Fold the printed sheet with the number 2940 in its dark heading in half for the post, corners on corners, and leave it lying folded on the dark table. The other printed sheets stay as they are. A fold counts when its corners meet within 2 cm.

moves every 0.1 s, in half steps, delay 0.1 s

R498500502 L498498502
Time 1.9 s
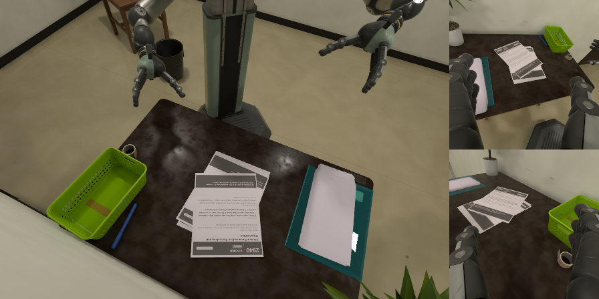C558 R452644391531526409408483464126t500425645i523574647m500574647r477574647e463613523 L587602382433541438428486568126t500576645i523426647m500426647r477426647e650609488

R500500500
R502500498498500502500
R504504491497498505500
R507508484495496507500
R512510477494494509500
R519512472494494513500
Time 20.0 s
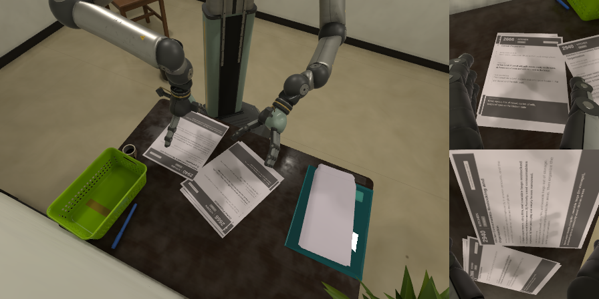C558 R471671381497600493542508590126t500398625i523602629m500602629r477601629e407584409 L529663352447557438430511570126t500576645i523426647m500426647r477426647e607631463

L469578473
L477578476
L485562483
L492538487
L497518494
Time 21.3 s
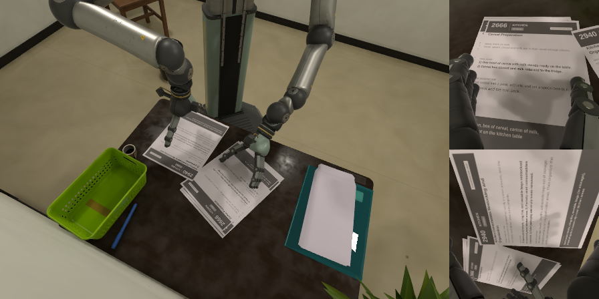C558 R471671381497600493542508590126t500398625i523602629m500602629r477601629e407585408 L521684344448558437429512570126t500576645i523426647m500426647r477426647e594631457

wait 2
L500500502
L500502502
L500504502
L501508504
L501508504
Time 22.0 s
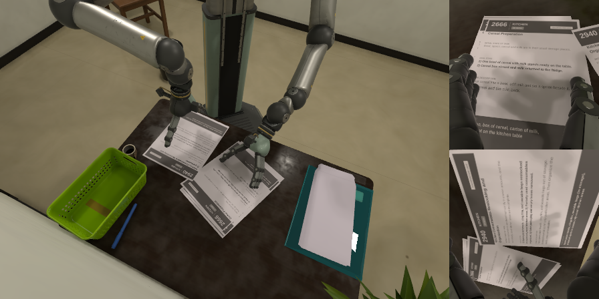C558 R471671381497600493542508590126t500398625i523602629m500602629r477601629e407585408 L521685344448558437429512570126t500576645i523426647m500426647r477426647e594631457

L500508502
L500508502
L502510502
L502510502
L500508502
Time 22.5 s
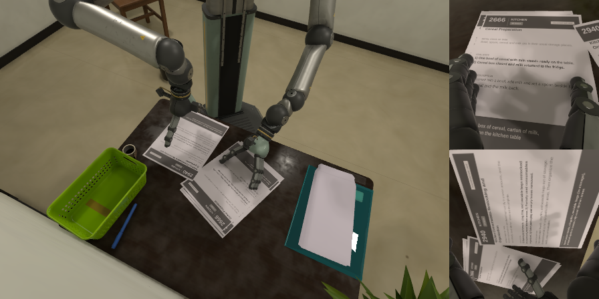C558 R471671381497600493542508590126t500398625i523602629m500602629r477601629e407585408 L521688345448558437429512570126t500576645i523426647m500426647r477426647e593631457

L502512502
L502498502
hold
L500498502
hold
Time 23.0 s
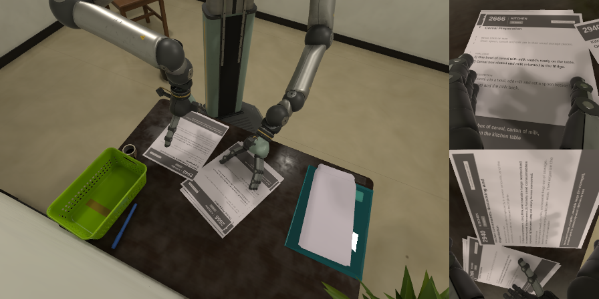C558 R471671381497600493542508590126t500398625i523602629m500602629r477601629e407585408 L521688344448558437429512570126t500576645i523426647m500426647r477426646e593631457

hold
hold
hold
L502502502
L500502498498498500500
L497502494498494500500
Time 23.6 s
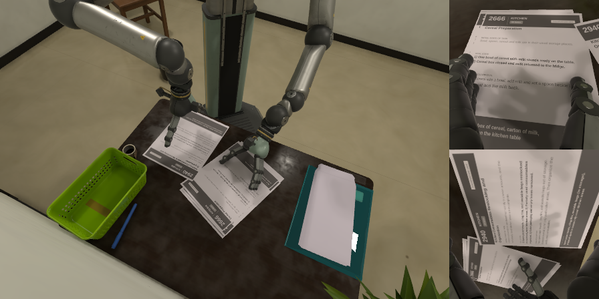C558 R471671381497600493542508590126t500398625i523602629m500602629r477601629e407585408 L521688345448558437429512570126t500576645i523426647m500426647r477426646e593631457

L492502487500486500500
L484502481500478500500
L480502477500474500500
L477502476500472500500
L479502473500472500500
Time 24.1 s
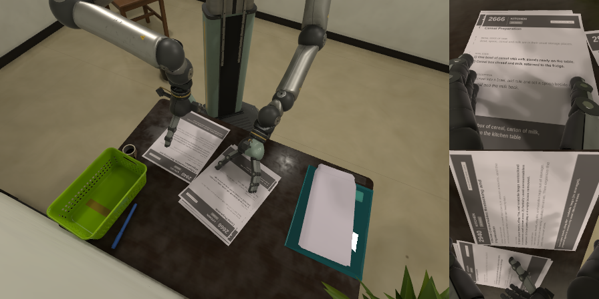C558 R471671381497600493542508590126t500398625i523602629m500602629r477601629e407585408 L518688340457557430420512558126t500576645i523426647m500426647r477425646e586631457

L487502482500480500500e468486480
L495502493500488498500r500501501e492486477
L497502493500488500500r500502501e490486479
L495502495e492488479
L493504493500490500500e488486478
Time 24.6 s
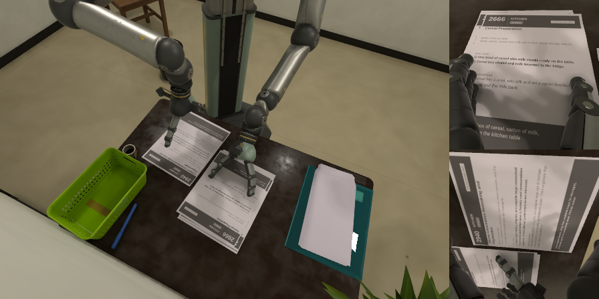C558 R471671381496600493542508590126t500398625i523602629m500602629r477601629e407585408 L515688335470557424411512544126t500576645i523426647m500426647r477425647e578629453

L492502489500488500500e483482475
L494502491500490500500r500503501
L497502496
hold
hold
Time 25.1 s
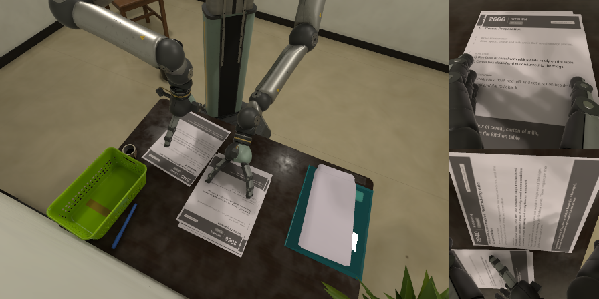C558 R471671381497600493542508590126t500398625i523602629m500602629r477601629e407585408 L513688332476557421408512537126t500576645i523426647m500426647r477425646e576626449

L503494504r500503501e505496493
L503478506e515498495
L506446511500500500500e532506506
L510420522r500499500e548514516
L515426548500506502500
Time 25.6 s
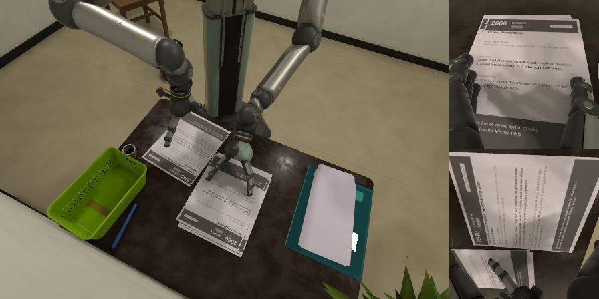C558 R471671381497600493542508590126t500398625i523602629m500602629r477601629e407585408 L513683333476557421408512537126t500576645i523426647m500426647r477428647e580626449

L517444570503514504500
L520460584503518504500
L519466590503518504500e569518556
L518470594503520506500e568512557
L518470594503520506500e562510558
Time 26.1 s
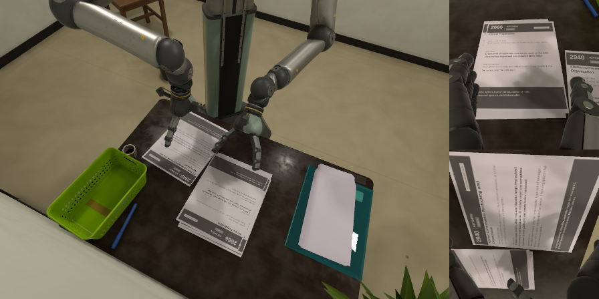C558 R471671381497600493542508590126t500398625i523602629m500602629r477601629e407585408 L518668352466558426412509547126t500576645i523426647m500426647r477426647e598633462

L520472594503520506500e558506558
L520472596503520506500e557500556
L518470596503520506500e557494553
L518470596503520504500e556490549
L518472596503520504500e557484546
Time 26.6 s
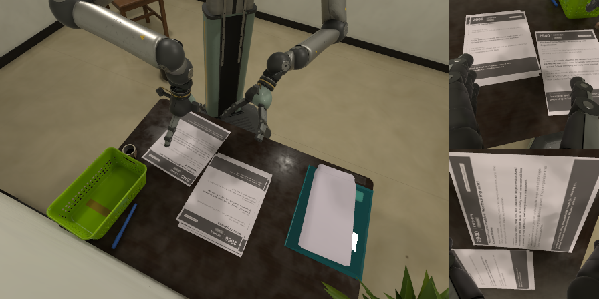C558 R471671381497600493542508590126t500398625i523602629m500602629r477601629e407585409 L523660378451558435422504563126t500576645i523426647m500426647r477426647e615634478

L517474590503520506500
L515478570503516506500
L509486549503510504500
L505494526502506502500
hold
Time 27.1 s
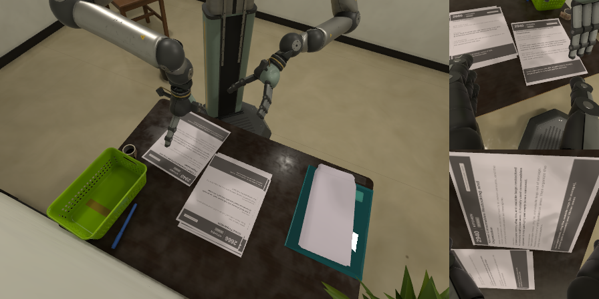C558 R471671381497600493542508590126t500398625i523602629m500602629r477601629e407585409 L526654398440557444432500573126t500576645i523426647m500426647r477426647e627630489

L500498500
hold
R502500502
R503512495502504500500
R506528489506508497500e506502491
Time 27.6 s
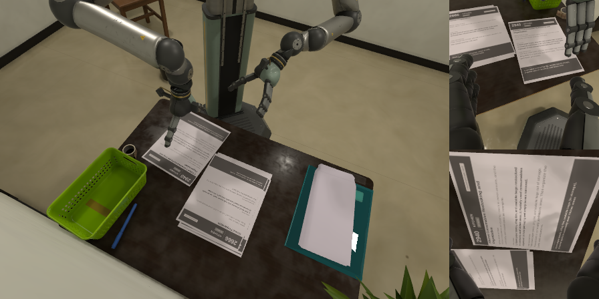C558 R471671381497600493542508590126t500398625i523602629m500602629r477601629e407585408 L526654399439557445433500574126t500576645i523426647m500426647r477426647e628629488

R508546480507512495500e513500483
R507558472507514495500e519512484
R506568479507512497500e522526490
R506568489
R504552497500502498500
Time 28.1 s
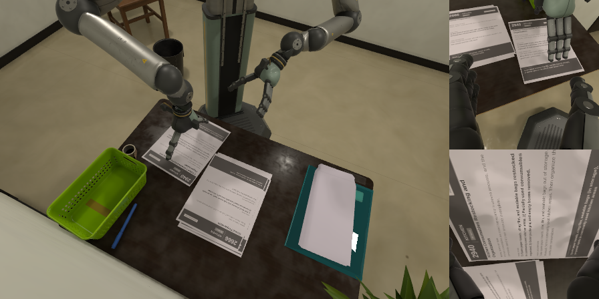C558 R473685376500600500552500586126t500398625i523602629m500602629r477601629e412588405 L526654399439557445433500574126t500576645i523426647m500426647r477426647e628629488

R500534502
R500516502
hold
hold
hold
hold
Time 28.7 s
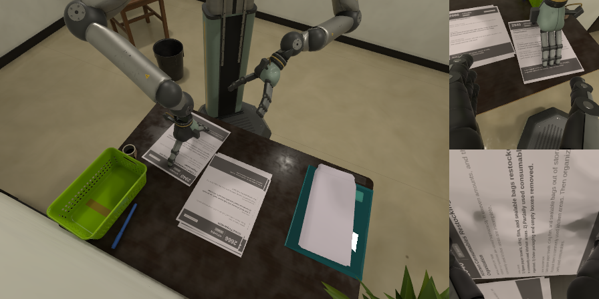C558 R473694375500600500552500585126t500398625i523602629m500602629r477601629e414592406 L526654399439557445433500574126t500576645i523426647m500426647r477426647e628629488

hold
R501496504
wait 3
R500500502
R500504502
R502508502
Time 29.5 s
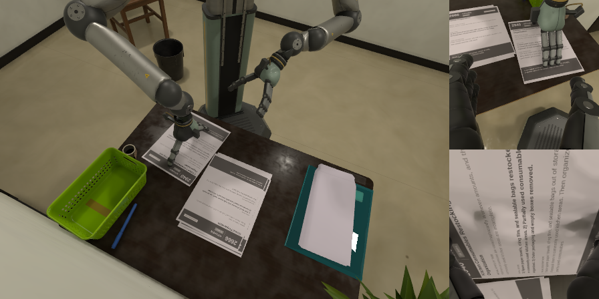C558 R473694375500600500552500585126t500398625i523602629m500602629r477601629e413592406 L526654399439557445433500574126t500576645i523426647m500426647r477426647e628629488

hold
R500504502
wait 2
Rt500504504i500496503m500496503r500496503
R500502502t500507507i500492505m500492505r500492505
Rt500511509i500488507m500488507r500488507
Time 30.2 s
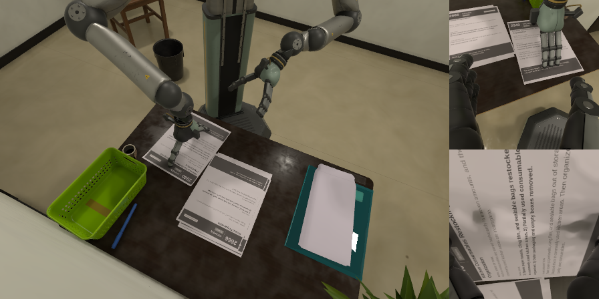C558 R473695375501600500552499585126t500397625i523602629m500602629r477602629e414592406 L526654399439557445433500574126t500576645i523426647m500426647r477426647e628629488

R498502502t500513511i500487508m500487508r500487508
Rt500514511i500487508m500487508r500487508
R498506502t500514511i500488509m500488509r500488509
R499506504t500516511i500488508m500489508r500488508
R497508505t500516511m500489507r500488508
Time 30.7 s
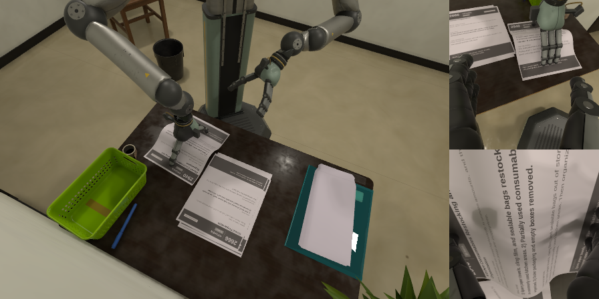C558 R474693375501600500552499585126t500405632i523592635m500591636r477591636e413591406 L526654399439557445433500574126t500576645i523426647m500426647r477426647e628629488

R497508505t500517511i500489507m500487508r500486508
R497508505t500517510i500487508m500485508r500485508
R499508504t500519508i500485508m500484507r500484507
R499508506t500519506i500484506m500483505r500485505
R497508505t500514505i500483505m500485504r500487504
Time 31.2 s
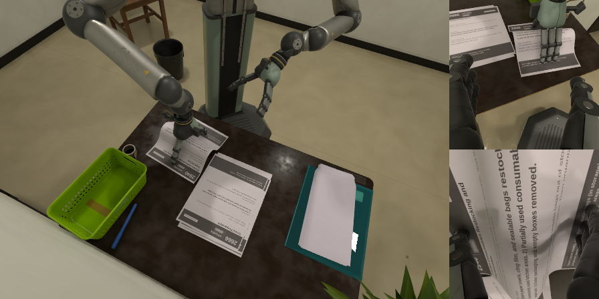C558 R474691375501600500552500585126t500416640i523583642m500581643r477581643e413591406 L526654399439557445433500574126t500576645i523426647m500426647r477426647e628629488

R497508505t500506503i500487503m500491502r500492502
R499506504t500501503m500492502r500491502
R498504502t500503502i500490501m500490501r500489501
Rt500507502i500489501m500488501r500487501
R496504503t500511501i500487501m500487501r500487501
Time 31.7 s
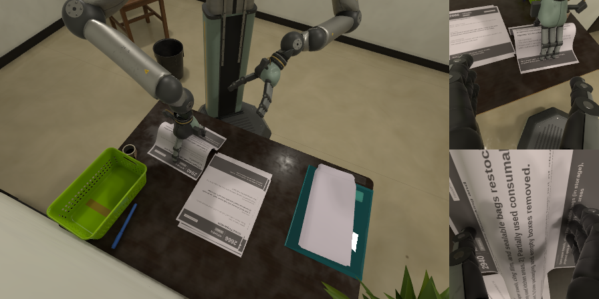C558 R474690375501600500552500585126t500422644i523569646m500568646r477568646e413590405 L526654399439557445433500574126t500576645i523426647m500426647r477426647e628629488

R498504502t500513501i500487501m500487501r500486501
R498504502t500513501i500487501m500486501r500487501
R498502502t500512500i500487500m500487500r500487500
Rt500511500i500487500m500487500r500488500
Rt500511500i500488500m500488500r500488500
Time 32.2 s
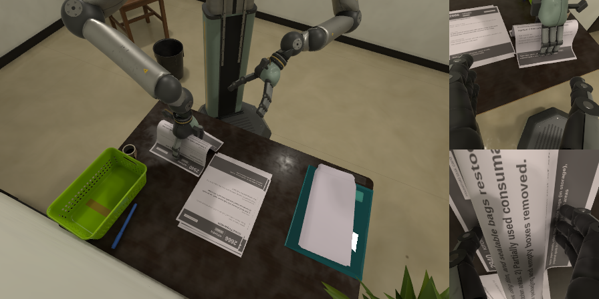C558 R473690375501600501552499585098t500435645i523552646m500551646r477551647e412590406 L526654399439557445433500574126t500576645i523426647m500426647r477426647e628629488

R500502502t500511500i500494500m500494500r500494500
Rt500511500i500494500m500494500r500495500
Rt500512500i500495500r500496500
Rt500512500
Rt500502500i500498500r500498500
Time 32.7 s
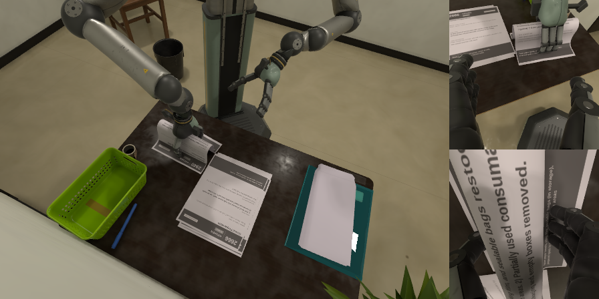C558 R473690375501600501552499585075t500448645i523542646m500541646r477542646e413590406 L526654399439557445433500574126t500576645i523426647m500426647r477426647e628629488

Rt500505500i500496500m500496500r500495500
Rt500509500i500492500m500493500r500492500
Rt500511500m500492500r500492500
Rt500511500i500492500m500492500r500492500
Ri500493500m500494500r500494500
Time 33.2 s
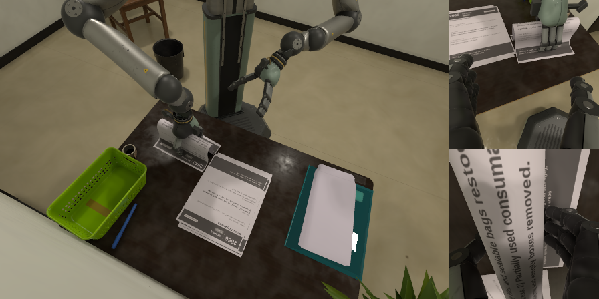C558 R473690375501600500552499585059t500458645i523535646m500534646r477535646e413590406 L526654399439557445433500574126t500576645i523426647m500426647r477426647e628629488

R501500504m500495500r500495500
R501502504i500495500m500496500r500496500
Rm500497500r500496500
Rt500501500
Rm500498500
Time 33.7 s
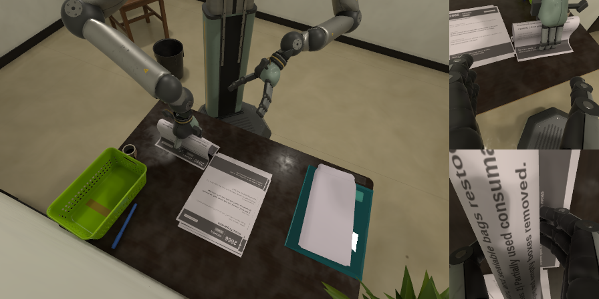C558 R473690375500600500552500585045t500464645i523528646m500527646r477528646e413590406 L526654399439557445433500574126t500576645i523426647m500426647r477426647e628629488

hold
hold
hold
Rt500499500
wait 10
R500500502
hold
R500502502
hold
hold
hold
Rt500503500i500498500m500499500r500499500 L499500504t500496500i500504500m500504500r500503500
R500500502t500507499i500496500m500497500r500497500 L497498507t500495500i500505500m500505500r500505500
Rt500511498i500494499m500495499r500495499 L494498511t500495500i500505500m500505500
Rt500510498m500495499r500495499 L492498512t500496500i500504500m500504500r500503500
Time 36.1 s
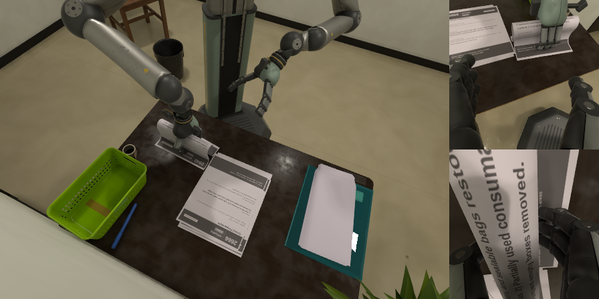C558 R473690375500600500552500585042t500465644i523525646m500525646r477525646e413590406 L526654400439557445433500574125t500573645i523429647m500429647r477429647e628629489

Rt500509498i500495499m500495499r500494499 L492498514t500496500i500505500m500505500r500504500
Ri500495500m500495500r500495500 L492498514
R500496502t500505500i500495500m500495500r500495500 L492500514t500497500i500504500m500504500r500503500
R500492502t500504500i500496500m500496500r500496500 L492500514t500497500i500504500m500504500r500503500
R500490502t500504500i500496500m500496500r500496500 L490498514i500504500m500504500r500503500
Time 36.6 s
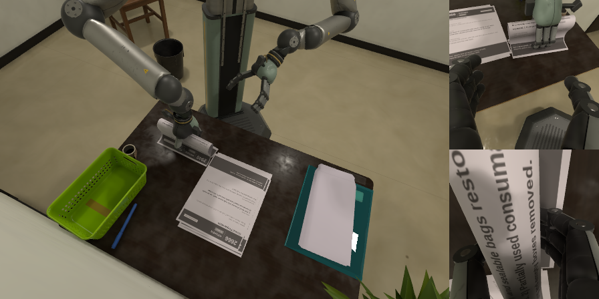C558 R473690375500600500552499585023t500477642i523518645m500518645r477518645e413590406 L524654402439557445433500574113t500567645i523436647m500436647r477435647e626630491

R500490502t500504500i500496500m500496500r500496500 L492498514t500497500i500504500m500504500
R500490502t500504500i500496500m500496500r500496500 L492500514t500497500i500504500m500504500r500503500
R502490502t500504500i500496500m500496500r500496500 L492500514t500497500i500504500m500504500r500503500
R502488502t500504500i500496500m500496500r500496500 L492498514t500497500i500504500m500504500r500503500
R500488502t500504500i500496500m500496500r500496500 L492498512t500497499i500504500m500504500r500503499
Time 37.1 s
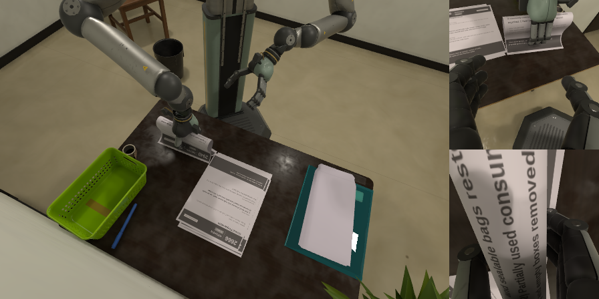C558 R473688375500600500552500585013t500482642i523513645m500512645r477513645e412589406 L521654406439558445433500574103t500563646i523442647m500442647r477439647e625631493

R500486502t500504499i500496499m500496499r500496499 L492498512t500497499i500504500m500504500r500503499
R500484502t500504499i500496499m500496499r500496499 L492498514t500496500i500504500m500504500r500503500
R500482502t500504499 L492500514t500496500i500504500m500504500r500504500
R500482502i500497500m500497500 L492500514t500496500i500504500m500504500r500505500
R502478502t500503500r500498500 L492498514t500496500i500505500m500505500
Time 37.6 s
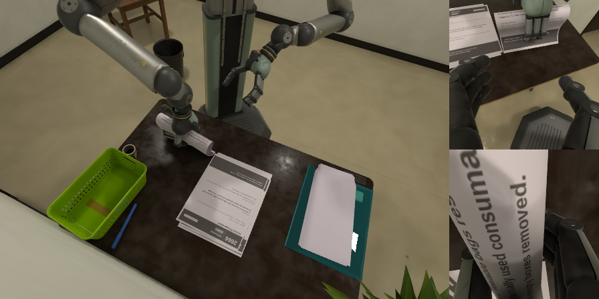C558 R473684375501600500552500585003t500487642i523507644m500507644r477507644e411588405 L519654408439558445433500574093t500559645i523447647m500447647r477444647e623632495

R502476502i500498500m500498500r500498500e500486492 L492498514t500496500i500505500m500505500r500504500
R500476502t500502500i500498500m500498500r500498500e500482490 L492498512t500496500i500505500m500505500r500505500
R500476502t500503500i500498500m500497500r500497500e499484492 L492498512t500496500i500505500m500505500r500505500
R501478504i500498500e501486494 L494498511t500496500i500505500m500505500r500505500
R501482504t500503499i500498500m500496499e501486494 L496498509498500500500t500495500i500505500m500505500r500505500
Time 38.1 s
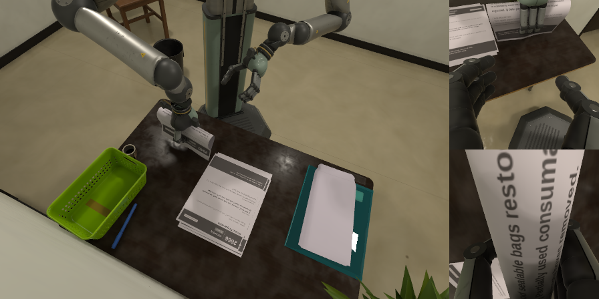C558 R473678375500600500552500585000t500489642i523505645m500506645r477505644e411584404 L517654411439558445433500574082t500554645i523454647m500454647r477451647e622634497

Rt500504499i500497500m500495499r500497500 Lt500495500i500505500m500505500r500505500
R500496502 Lt500495500i500505500m500505500r500505500
Lt500495500i500505500m500505500r500505500
Rt500506498i500498499m500494498r500498499 Lt500496500i500505500m500505500r500505500
Ri500498499r500498499 Lt500496500i500505500m500505500r500505500
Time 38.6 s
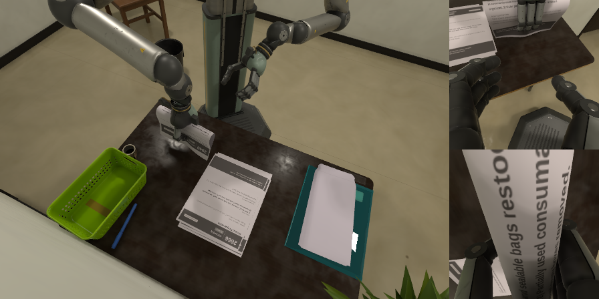C558 R473676375501600500552500585000t500488643i523502645m500505646r477502645e410582403 L516654412439557445433500574069t500548645i523461647m500461647r477457647e621634498

Lt500495500i500505500m500505500r500505500
Lt500495500i500505500m500505500r500505500
Lt500495500i500505500m500505500r500505500
Lt500495500i500505500m500505500r500505500
Lt500495500i500505500m500505500r500505500
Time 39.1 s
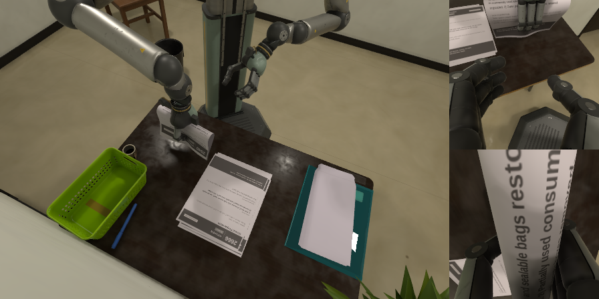C558 R473676375501600500552500585000t500489643i523501644m500506646r477502645e410582403 L516654412439557445433500574057t500542645i523468647m500468647r477464647e622634498

Lt500495500i500505500m500505500r500505500
R502498502498498500500t500505498i500499500r500499500 L500500502t500495500i500505500m500505500r500505500
R502496502494492501500 L498504500t500495500i500505500m500505500r500505500
R503496504490484502500t500504498m500495498 L493506497t500495500i500505500m500505500r500505500
R503496504484476503500 L491508494t500495500i500505500m500505500r500505500
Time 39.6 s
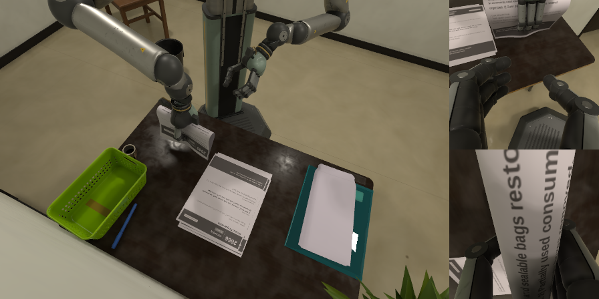C558 R473676375500600498550501587000t500489643i523501645m500506646r477502645e410582404 L516654412439557445433500574043t500536645i523475647m500475647r477471647e621634498

R505496505480470504500t500504499 L488510492t500495500i500505500m500505500r500505500
R505496505480468502500 L488512492t500495500i500505500m500505500r500505500
R505496503480468502500 L488510492t500495500i500505500m500505500r500505500
R505496503480468502500 L490510492t500494500i500505500m500505500r500505500
R505496503480470502500 L490510492t500494500i500506500m500506500r500505500e491502485
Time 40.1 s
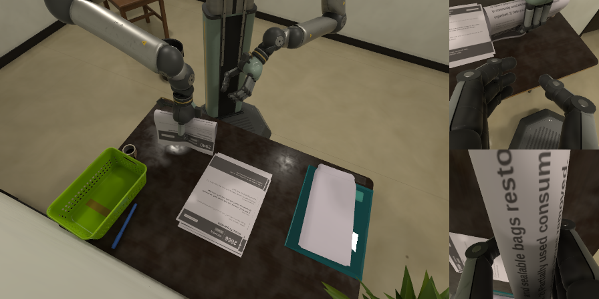C558 R474675375500598482525518595000t500489643i523501645m500506646r477501645e407580407 L512657409439557445433500574030t500529645i523482647m500482647r477478647e618635496

R505496503480470502500 L488510490t500494500i500506500m500506500r500505500
R505496505480468502500 L488510490t500494500i500506500m500506500r500505500
R503496506480468502500 L490512492t500494500r500505500
R503496504480468502500 L488510492t500494500r500505500
R505496503480468502500 L488510492t500494500r500505500
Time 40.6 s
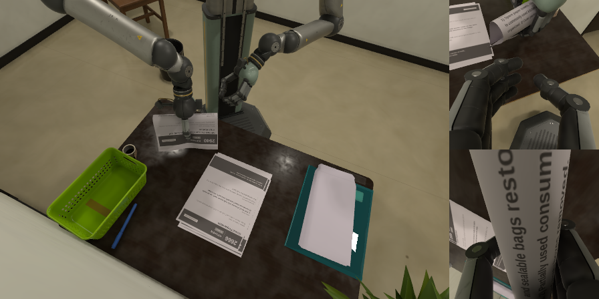C558 R475675375506593465496535593000t500489644i523501645m500506646r477501645e401576413 L509661406439557445433500574014t500522645i523489647m500489647r477485647e615636493

R505496503480468502500 L490510492t500494500r500504500
R505496503480468502500 L490512492t500494500
R505496503480470502500 L488510492t500494500
R505496503480468502500 L488510492t500497498i500502499m500502499r500502499
R502496502480468502500 L488510492t500498500i500500499m500500499r500501500
